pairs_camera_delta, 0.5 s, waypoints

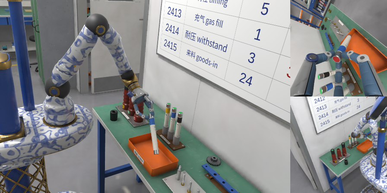R 24 91 1227, 48 83 -30, -43 52 74, 19, tips 0 -20 146, 12 9 145, -16 9 146. Base. Camera 835, 8 -90 -43

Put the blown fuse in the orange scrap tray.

position x=-5 y=+55 z=+30 rotation rx=+0.1 ry=-1.1 rz=-0.4 grip=-15 thumb thumb_x=-1 thumb_y=+12 thumb_z=-6 index index_x=-5 index_y=-4 index_z=-1 middle middle_x=+11 middle_y=-11 middle_z=-8 | base forward=+0 left=+0 turn_left=+0.0
